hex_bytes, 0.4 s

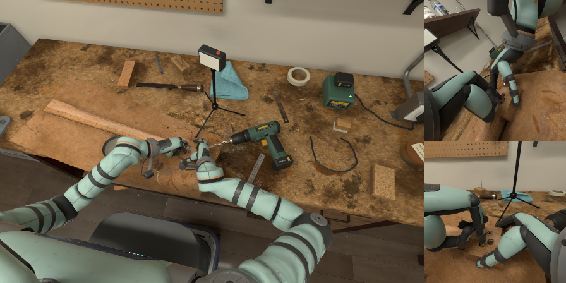R -106 724 332, -64 71 30, 42 -1 91, 67, tips 12 -2 105, 17 77 106, 3 77 106. L -128 705 319, 33 94 9, -79 33 -51, 0, tips 18 -37 67, 14 -43 105, 5 -36 62. Base. Camera 750, -3 89 45, 100 4 0

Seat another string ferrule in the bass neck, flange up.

8008008008008008005B68178028008108007FF7F08017FC7FE7CA814800800800FFF8008008008098127F3800800800800800800
